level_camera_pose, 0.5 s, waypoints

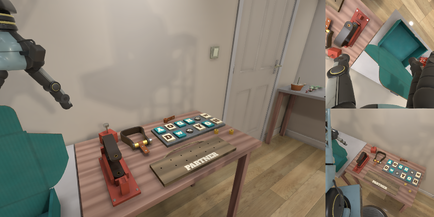R -314 148 334, 0 100 0, -38 0 -92, 152, tips 0 -93 176, 30 124 157, 0 90 178, -30 124 157. Camera 497, -1 38 93, 100 2 0
R421537334500600500462500408152t500500500i500500500m500500500r500500500

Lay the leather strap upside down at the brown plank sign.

R430537339500600500462500408134t500515500i500501500m500486500r500501500
